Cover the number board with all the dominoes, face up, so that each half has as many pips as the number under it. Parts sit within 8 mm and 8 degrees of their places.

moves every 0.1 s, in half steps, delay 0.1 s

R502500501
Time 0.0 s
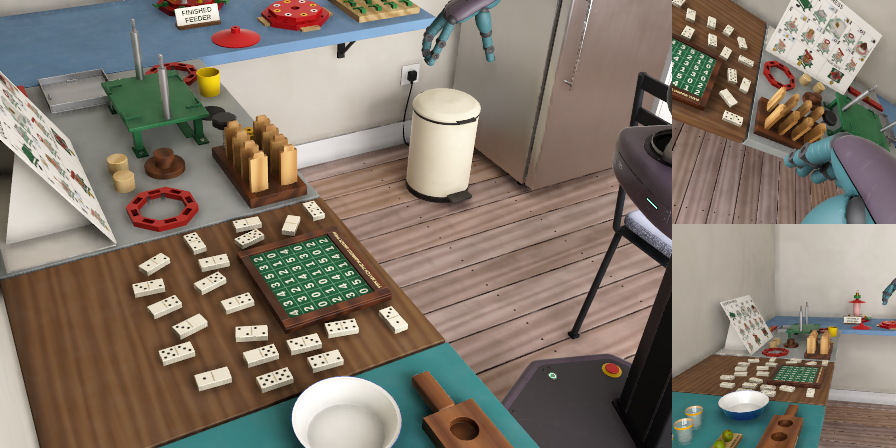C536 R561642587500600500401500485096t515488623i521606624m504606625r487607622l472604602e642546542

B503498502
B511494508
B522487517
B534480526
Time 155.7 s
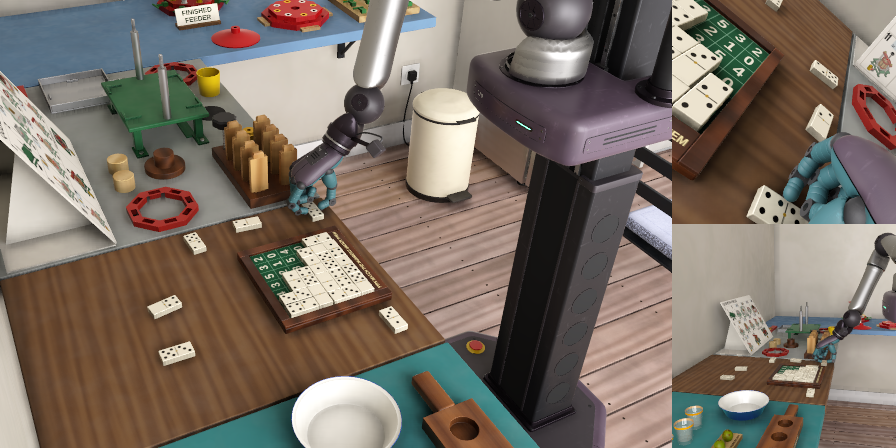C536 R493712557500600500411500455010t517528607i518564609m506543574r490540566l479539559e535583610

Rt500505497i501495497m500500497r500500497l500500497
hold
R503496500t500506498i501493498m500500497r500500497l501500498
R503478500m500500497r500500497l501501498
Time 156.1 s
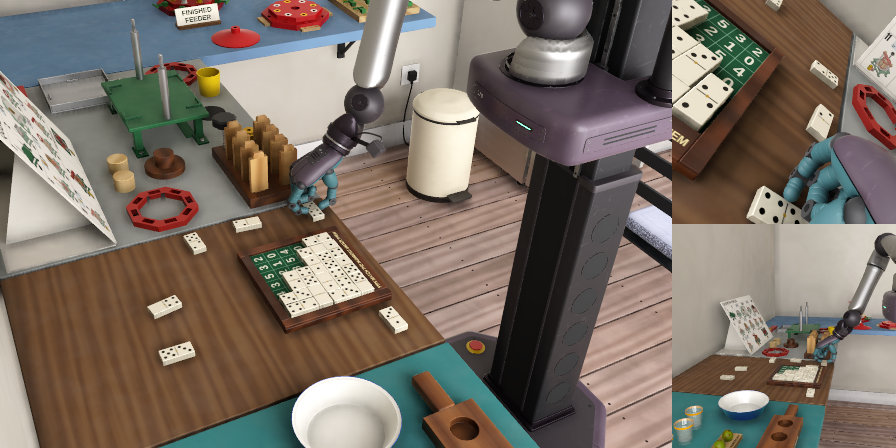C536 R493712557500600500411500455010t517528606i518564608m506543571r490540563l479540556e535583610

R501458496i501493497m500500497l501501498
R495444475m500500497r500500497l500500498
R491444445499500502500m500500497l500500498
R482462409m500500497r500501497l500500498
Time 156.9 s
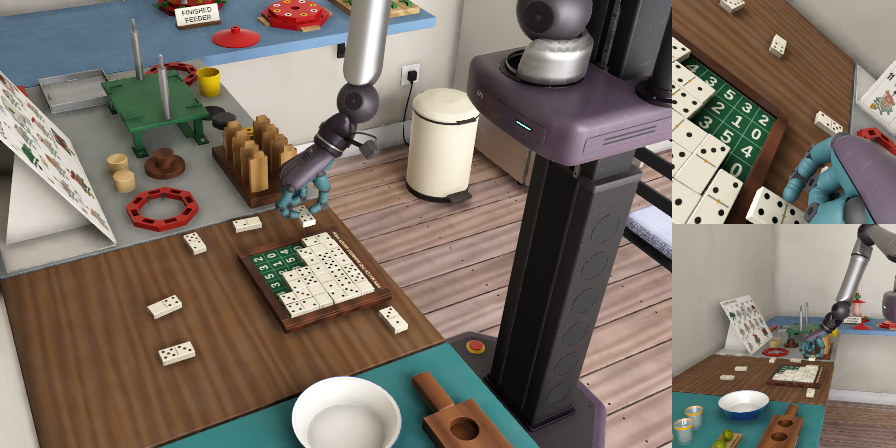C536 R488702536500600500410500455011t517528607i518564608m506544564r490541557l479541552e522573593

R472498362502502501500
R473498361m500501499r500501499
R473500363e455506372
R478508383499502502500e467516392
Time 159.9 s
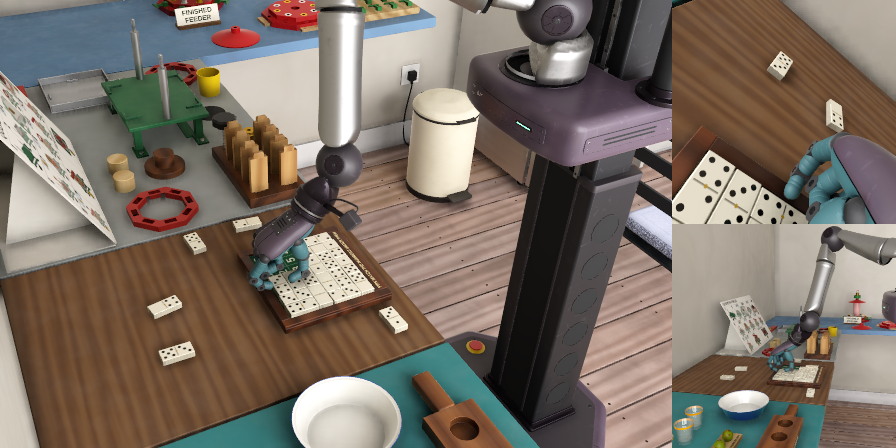C536 R481708496500600500410500456017t517525607i518567608m506545562r490542556l478541551e504579553

R461464460i498515507m500499506r500499506l500498505
R434474429499498502500t498492505m500500506r500499505e502482432
R413486407500498500500t499497503m500500506e501494402
R399496396m500500505r500500502l501500502e503506383
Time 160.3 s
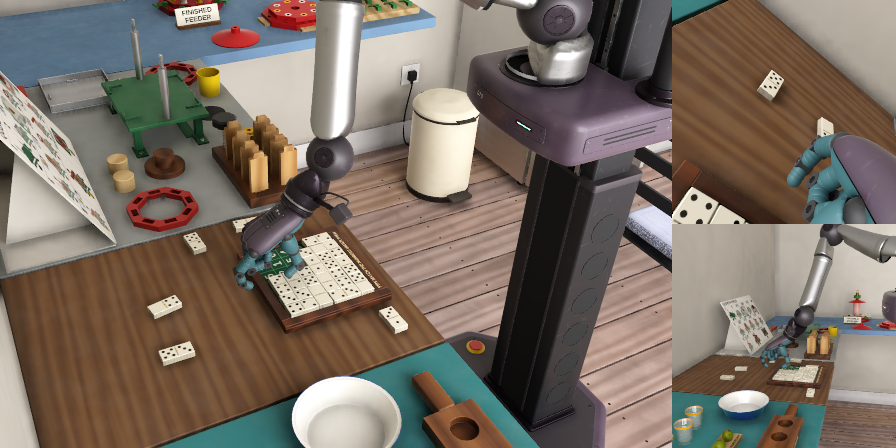C536 R475703491500600500410500456037t515511613i516583615m506544569r490540562l478539555e505574547

R396498393t501500501r500500502
R396498393500498500500t501500500r500500502l501500502
R399498396m500500501r500500502l500500502
R410508408r500500502
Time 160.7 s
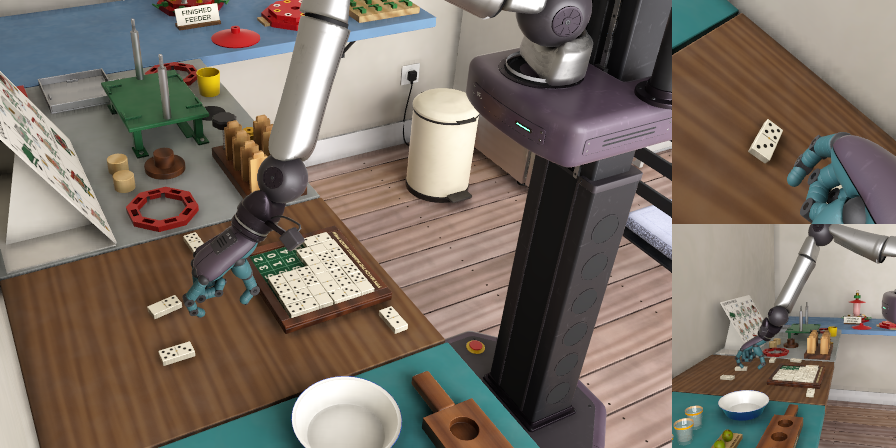C536 R458703473501600500411501455038t515511614i515583615m506544573r490540564l479539558e506575525

R430518424
R457516451l500500501
hold
hold
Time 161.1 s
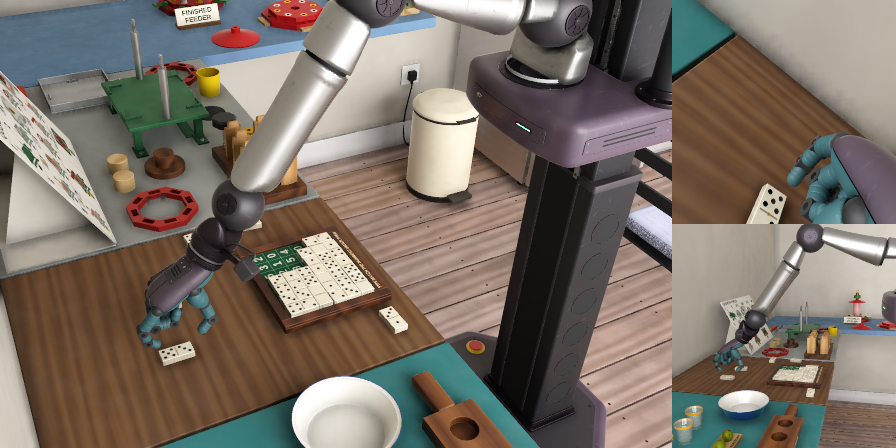C536 R444705458501600500411501454038t515510614i515583615m506544574r490540566l478539559e515583499

hold
hold
hold
hold
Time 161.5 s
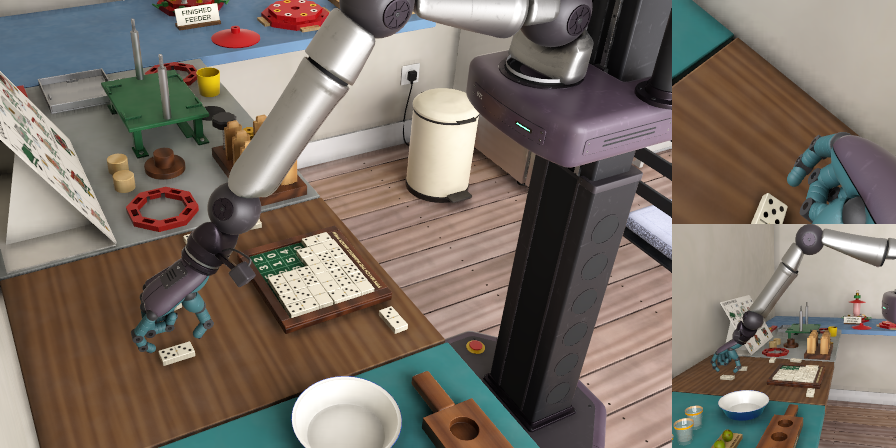C536 R444705458500600500411500455038t515510614i515583615m506544574r490540566l478539560e515584497

R502500504
hold
hold
R502498504
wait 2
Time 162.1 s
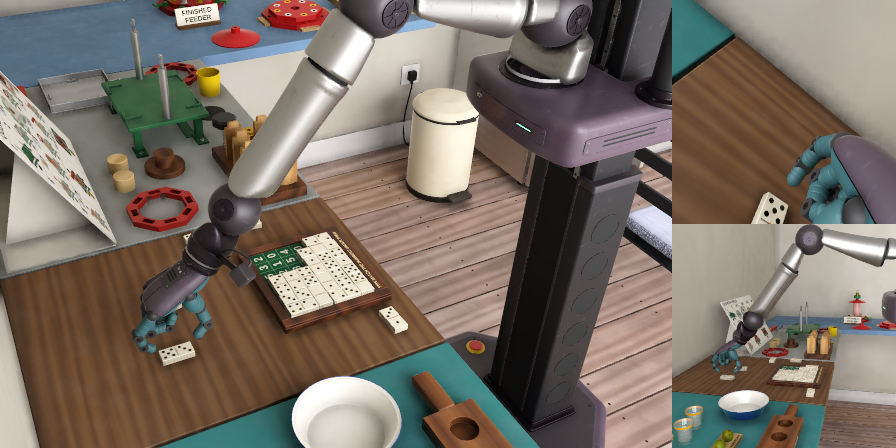C536 R444706458500600500411500455038t515510614i515583615m506544574r490540566l478539560e515584498

hold
R500512503499500502500
R499526504
R501536506
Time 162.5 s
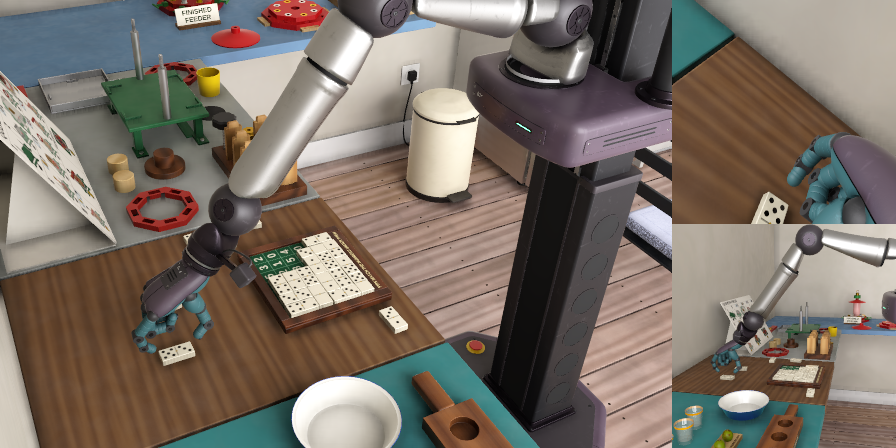C536 R444706458500600500411500455038t515510614i515583615m506544574r490540566l478539560e515584498

R500534503
R502522501
R502512501t500503496i500495493
Rt500505493
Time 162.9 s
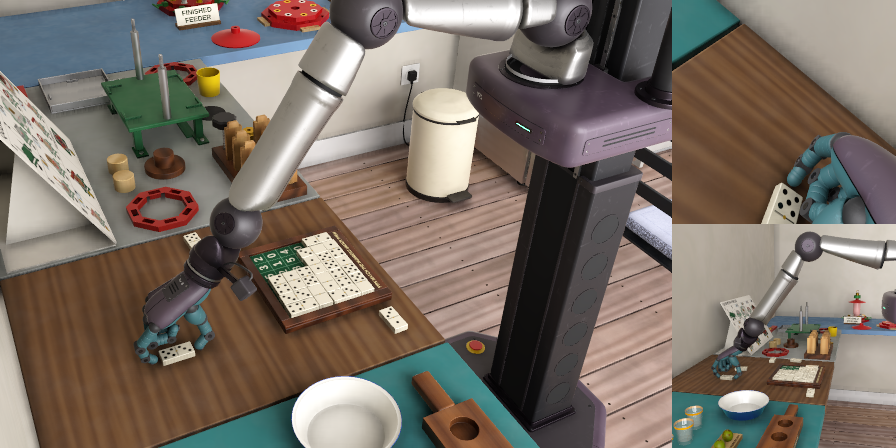C536 R443712458500600500411500455038t515510614i515583615m506544574r490540566l478539560e512589501

R503502503i501496494
Rt501504496i501496498
Rt501505498
R500500503t501504499i500501499
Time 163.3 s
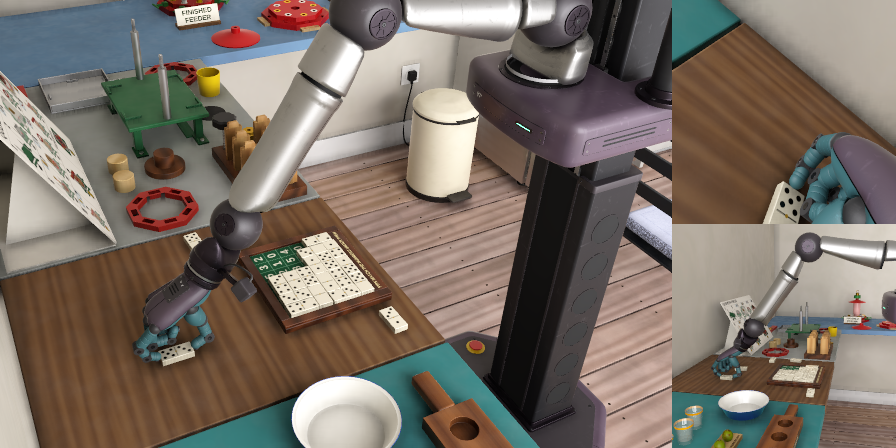C536 R443712458500600500411500455030t516516607i516577608m506544574r490540566l478539560e512590501

Rt500502500i500498499
Rt500503500i500496499m500500497r500501498l501501498
Rr500500497
Rt500504499i501494499m500500497r500500497l501500497
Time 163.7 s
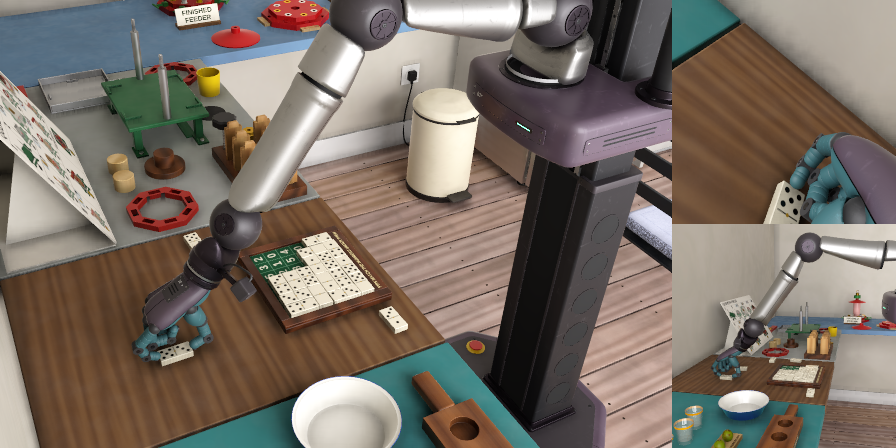C536 R443712458500600500411500455029t516517607i516578607m506544574r490540566l479539559e512590501

R503496503t500505499m500500497r500500497l500500498
R503478503i501493498m500500497r500500497l500500498
R505458507500504500500t500506499i501492498m500500497r500500497l500500498
R518444525500518500500
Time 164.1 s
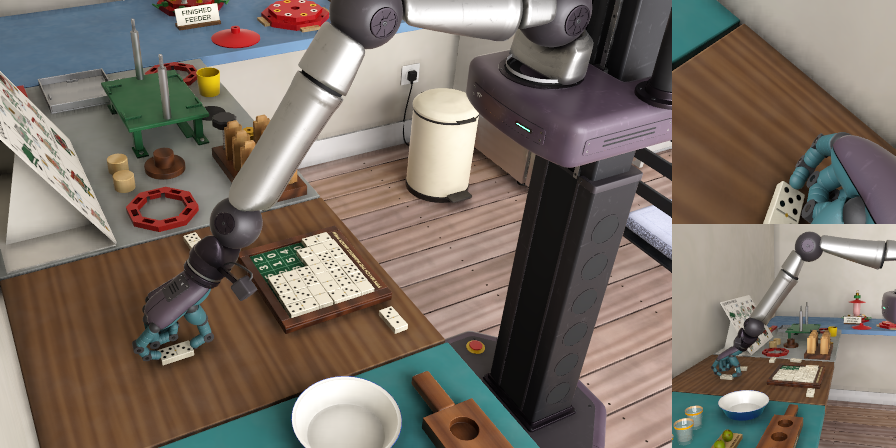C536 R443712458500600500411500455028t516517607i516578608m506544569r490540562l479540556e512589501

R539444550500540500500m500500497r500500497l501501498e527422489
R563462584500566500500e525422498
R582480607500586500500t500507498m500500497r500501498l500501498
R594494625501600498500
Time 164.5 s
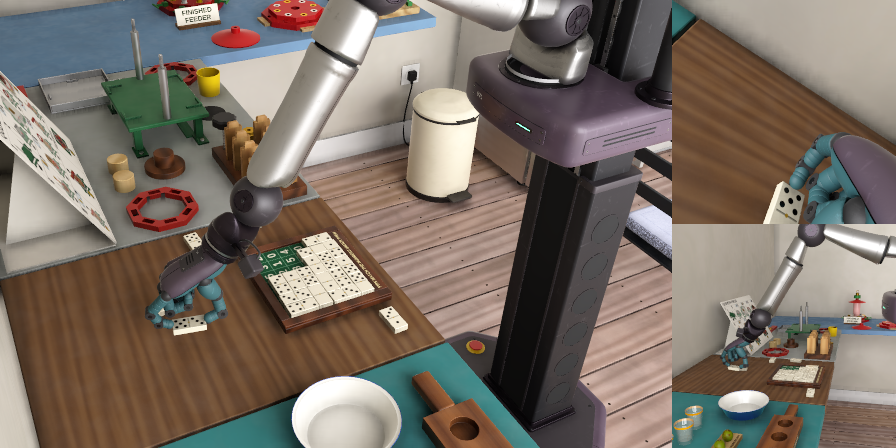C536 R450703467500600499402499479029t516517607i516577608m506544566r490540558l479541553e515577501

R600498630501604498500m500501498r499501498l500501498
R602500631501606498500
R602500631501604498500
R600500630501604498500m500500499r500502499l500500499
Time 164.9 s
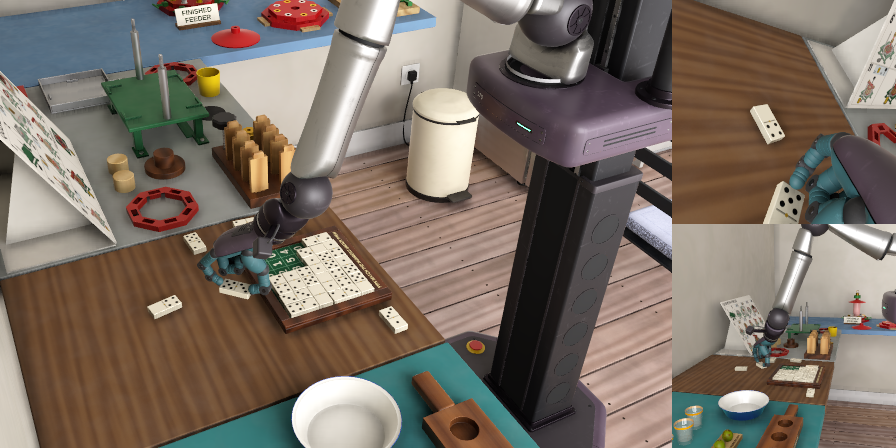C536 R466702488500600499408500538029t516517607i516577608m506545563r490541557l479542551e519569499

R597502627501602498500
R586510610501590498500
R568518587501572498500
R541518554501546498500
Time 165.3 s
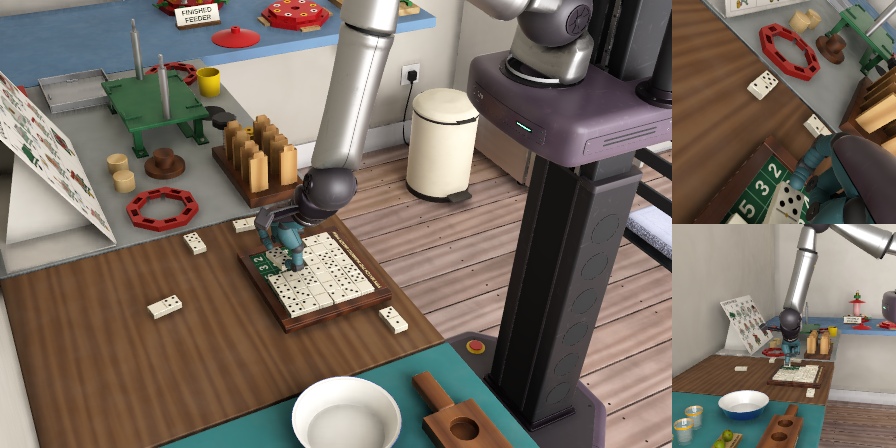C536 R482703508499600499443500582029t516517607i516577608m506545563r490543556l478542551e519566503

R521512528
hold
R503500503
hold
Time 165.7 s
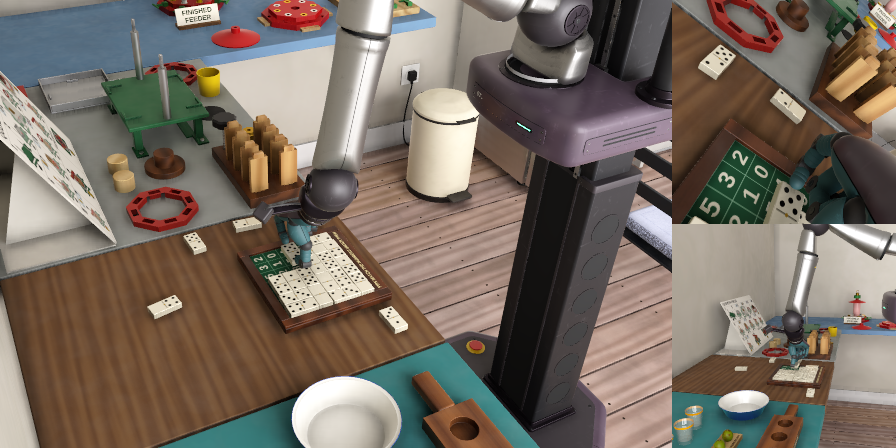C536 R486705513500600500455500589029t516517607i516577608m506545563r490543556l478541551e517568505

hold
hold
Rt498506498
R500498500
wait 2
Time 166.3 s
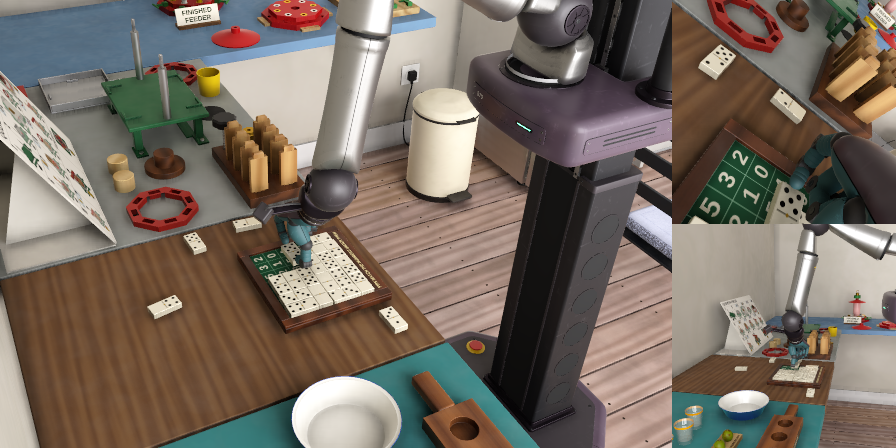C536 R485705513500600500455500589029t515518607i516578608m506545563r490543556l478541551e517568505

hold
R500504503500502500500
R499508504500504500500
R499512504
R500514503
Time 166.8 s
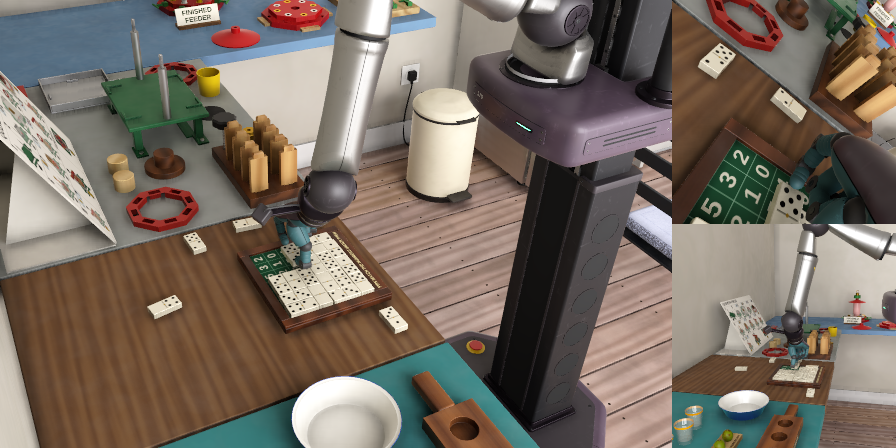C536 R485706513500600500456500590029t515518607i516578608m506545563r490543556l478541551e516569505

R504514501
R508512499
R508508499
Rt500505499i501494498
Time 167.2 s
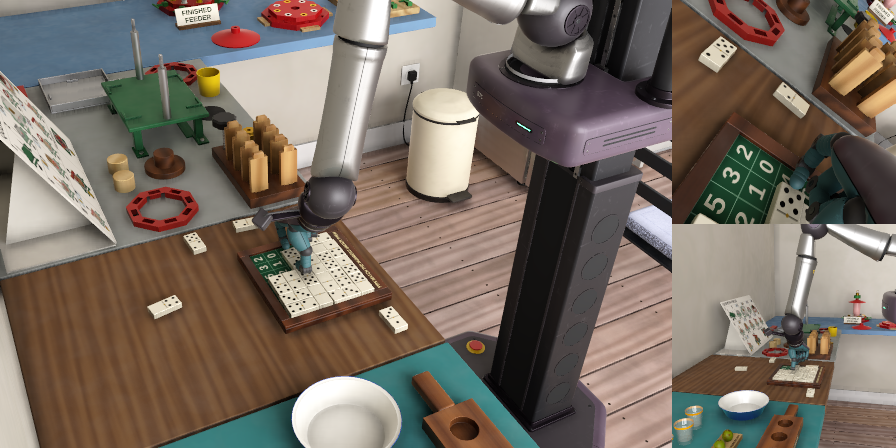C536 R486708513500600500457500590029t515518607i516578608m506545563r490543556l478541551e516571505

R504498501t500502500i500498500
Rt500499500i500501500
Rt499497502i499503503
R502498501
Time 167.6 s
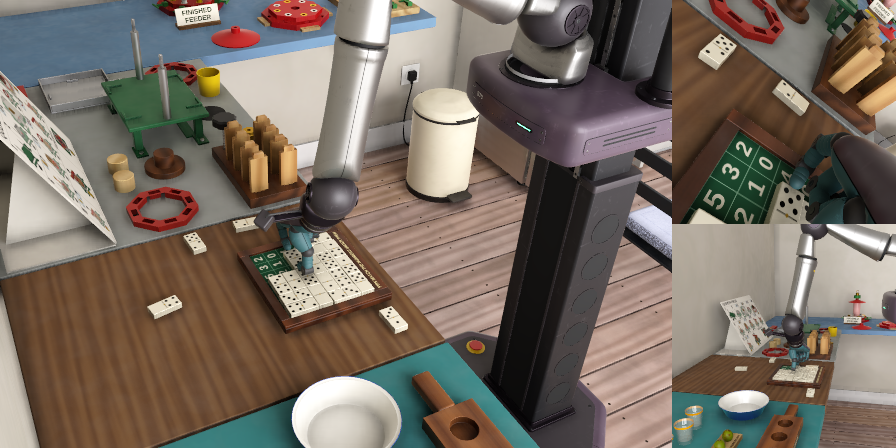C536 R486708513500600500457500590029t515517607i516578608m506545563r490543556l478541551e516571504

Rt500497502i500501501m500500502r500499501l500499501
hold
Rt500497501
Rr500500501
Rt500497501
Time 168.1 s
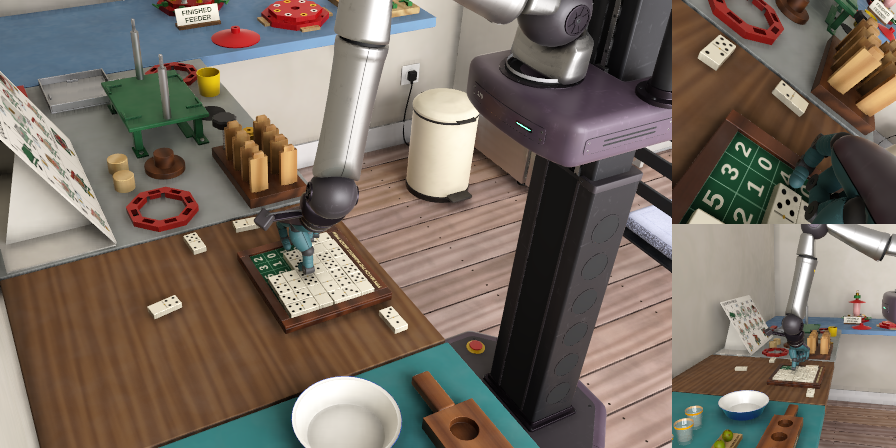C536 R486708513500600500457500590033t514514609i516580610m506545564r490542557l478541552e516571504

hold
R502492501
R500480500t500498501e508484496
R485474493502498501500
R463476482502496501500t502502498i500498498m500499510r500498507l501499506
R430486465500492500500t503511498i501493499r500498509l501499508
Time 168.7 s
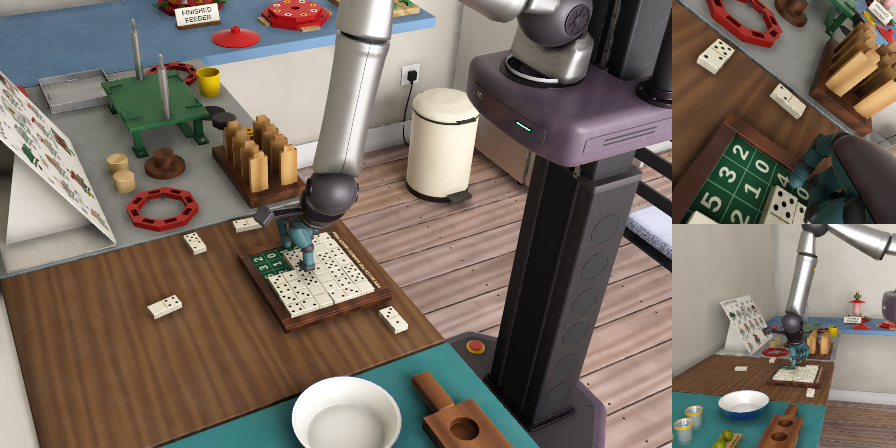C536 R486706513500600500457500590035t514512610i516580610m506545565r490542557l478541552e517569504

R405494452500490500500t501504499i500497499m500499507r500499506l501499506
R387498442500486500500t501505498i501495499m500500502r500500503l500500503
R382498439500486500500t500502499i500498499
R381498437500486500500t500500499i501496499m500500499r500501500l501500500
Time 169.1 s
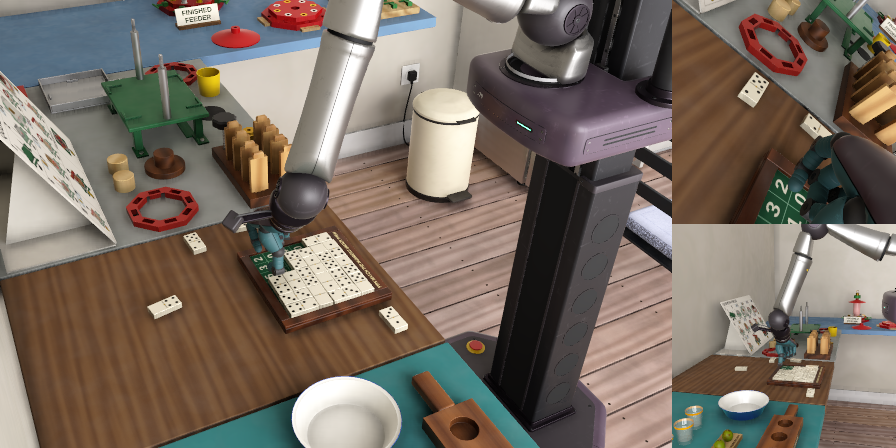C536 R474704506500600500453500588026t516519608i516575608m506543574r490540565l479539559e514572507

R381498437499486502500t500503499i500496500m500500501r500501500l501500500
R381500437499486502500
R381500437499486502500t501503500m500500501e488584493
R394508446499488502500t500499500r500499500
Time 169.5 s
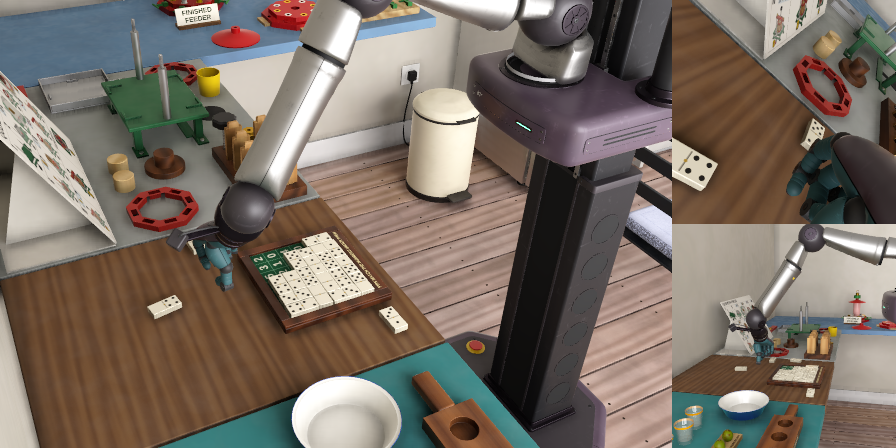C536 R451704494500600501444500583020t516522606i517570608m506543575r490541566l479539559e510583508

R412520456499488502500t500502500i500497499m500500498r500500499
R443522471t500499500i500499500m500500499r500499500
R472516484t500502499i500498499
R491504495t501502500i500501500m500500501r500500501
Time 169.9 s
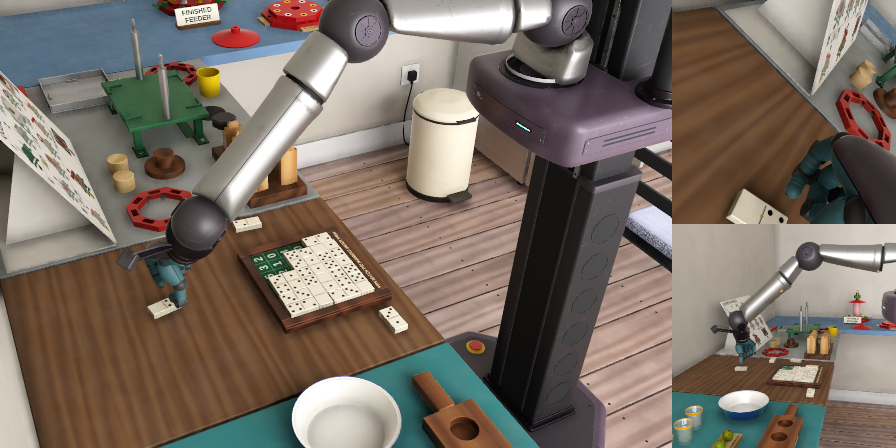C536 R435707486501600500439500579017t516523606i517568607m506543573r490540566l479539559e509599506

hold
hold
R502510504
R502522504
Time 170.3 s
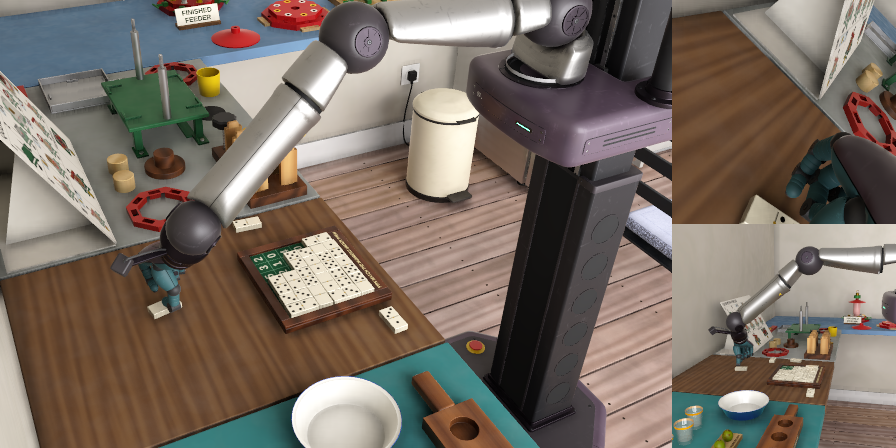C536 R433707485500600500439500579016t517525606i517568607m506543574r490540566l479539559e509601506

R502530504
R502524501
R503514503
R502504501t500505500i500496500
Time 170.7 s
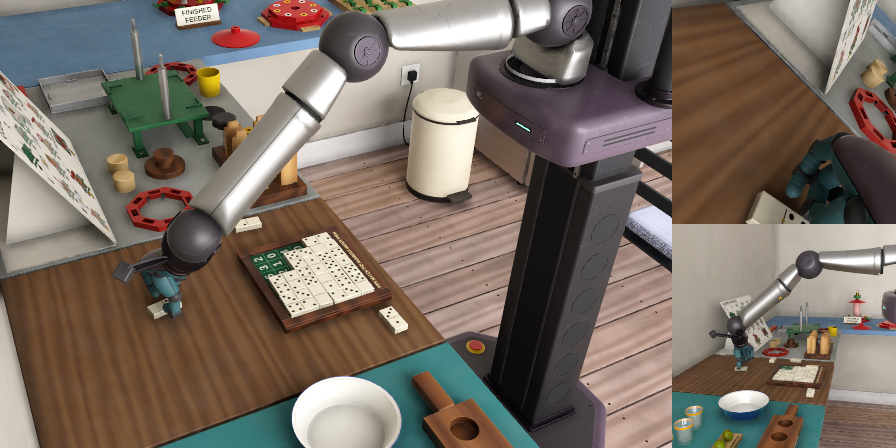C536 R433712485500600500439500579016t517525606i517569607m506543574r490540566l479539559e509605506

hold
Ri500496500
Rt500502500i500496500
Rt500498500i500499500
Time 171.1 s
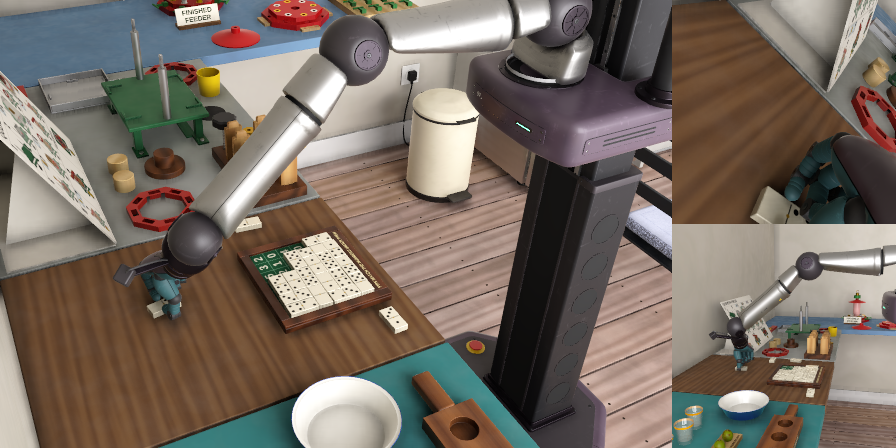C536 R433712485500600500439500579011t517529606i517565607m506543574r490540566l479539559e509605506

R502500501t500500499i500497499m500500498r500500498l500500499
Rt500504498i501496498m500500497r500500497l500500497
Rt500506498i501494498m500500497
R502496501i501493498m500500497r500500497l500500497
R502478501m500500497r500500497
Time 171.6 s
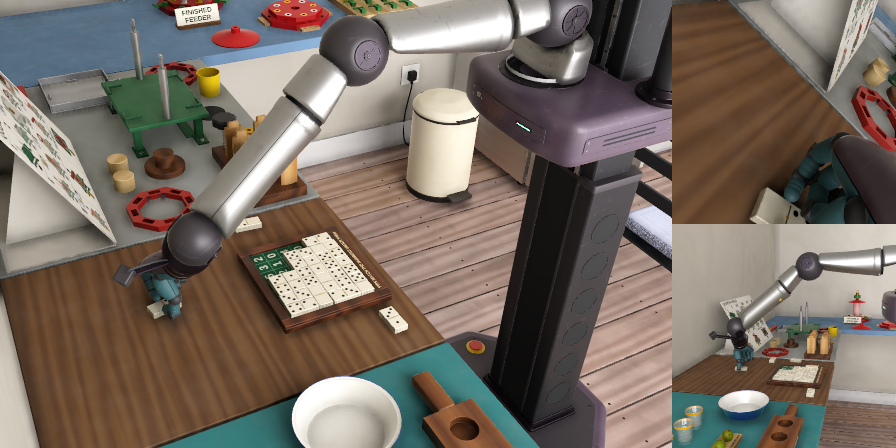C536 R433712485500600500439500579010t517528606i518564608m506543572r490540564l479539557e509606506

R503458503500496500500t501506497i501493497m500500497l501501498
R511442512499476502500m500500497r500500497l501501498
R525442523500452500500
R543460539500422500500m500500497r499500497l500500498e509364523
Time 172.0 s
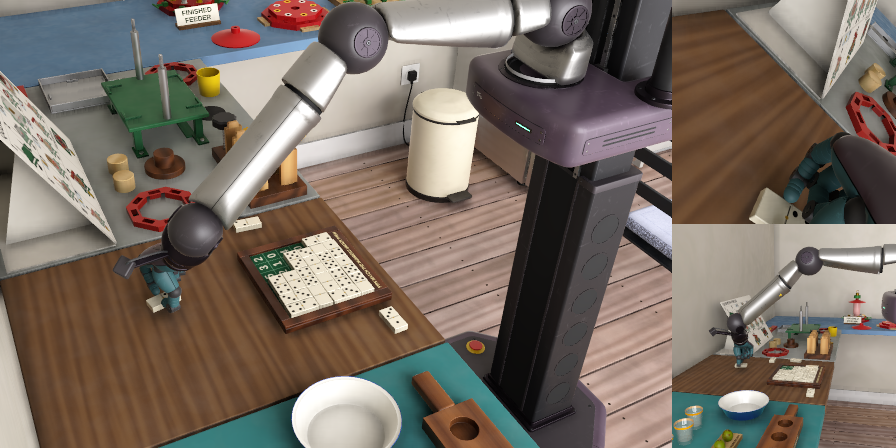C536 R434707485500600500436500577010t518528607i518564608m506544568r491540561l479540554e508599507

R557478547500404500500e520376514
R560494544500410500500m500500497r500501498l500500498
R552500535498426499500e527442483
R542502527500442497500e514466496
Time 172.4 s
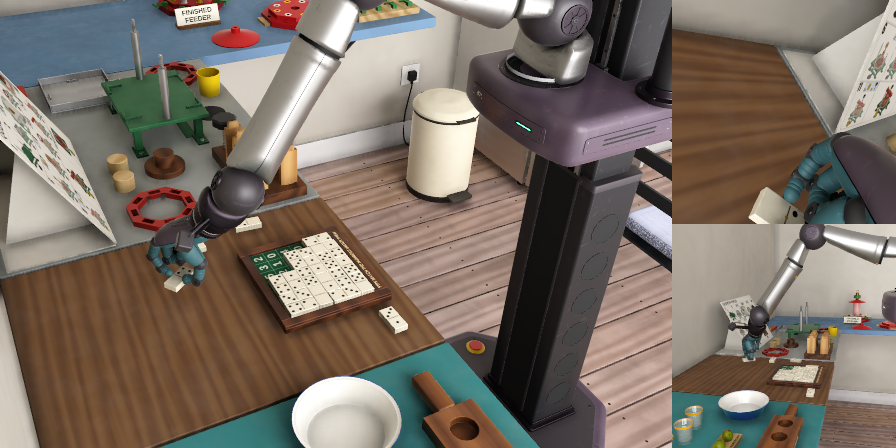C536 R440702491499600500410499543010t518528607i518564608m506544565r490540558l479540553e511577509

R535502527500448497500t499506497m500501499r499501499l500501499e491474545
R537500528500448497500e467480608
R540502533498438499500e454492672
R544498534499426502500r500502499l500501500e459502700
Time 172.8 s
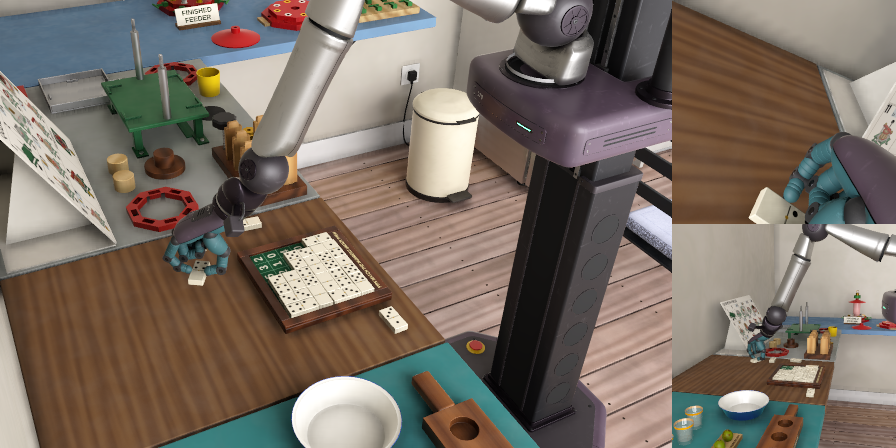C536 R448703496500600500400500505011t518529607i518564608m506544563r490541557l479541551e511572515

R549496538499412502500e473516714
R556494542499398502500e494532726
R564496548497386500500
R569496555497378500500
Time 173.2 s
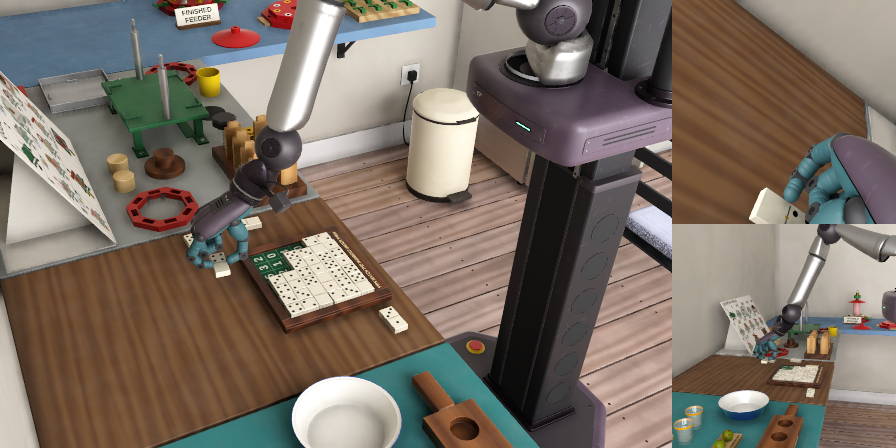C536 R456703502501600501409501458011t517529607i518564608m506545563r490543556l478542551e505573549

R571496559497376500500
R571498559499376502500
R569498557499376502500
R569500557499376502500
